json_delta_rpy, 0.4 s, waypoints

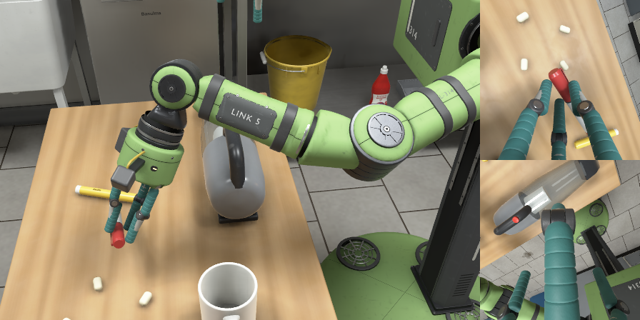R 469 48 308, 0 0 -100, 0 -100 0, 102. L 700 330 102, 42 28 -86, 90 1 44, 26. Camera 597 895 678, -10 -77 -63, -99 13 -1

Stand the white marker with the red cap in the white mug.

{"right": {"position": {"x": -0.5, "y": 0.2, "z": 0.1}, "rotation": {"roll": 0.0, "pitch": -0.1, "yaw": 0.0}}, "left": {"position": {"x": -44.0, "y": 48.7, "z": 70.7}, "rotation": {"roll": 26.0, "pitch": 5.2, "yaw": -13.2}, "grip": 0.19}}
